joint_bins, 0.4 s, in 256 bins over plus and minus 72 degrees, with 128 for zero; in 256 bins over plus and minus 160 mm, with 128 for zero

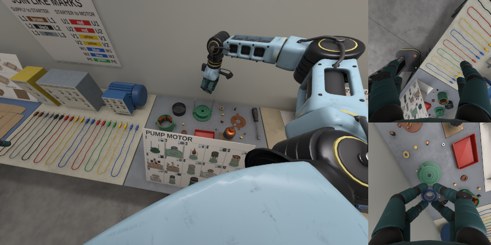R joints 100 61 -110 87 -85 78 83, 513 -364 227, 1 0 -100, -53 85 -1, 8, tips 20 -11 130, 19 13 130, -19 11 129, -19 -10 130. L joints 136 83 -123 113 -80 100 29, 399 383 354, 0 0 -100, 100 0 0, 112, tips 19 66 131, 19 -66 131, -19 -66 131, -19 66 131. Torso joints 850. Base. Head -26 57. Camera 117 -30 686, 48 -24 -84, -43 -90 0

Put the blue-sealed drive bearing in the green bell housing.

120 124 127 123 126 119 128 0 128 128 128 128 128 128 128 128 128 128 128 128 128 128 128 128 128 128 128 255 128 128 128 128 128 128 128 128 128 128 128 128 128 128 128 128 128 128
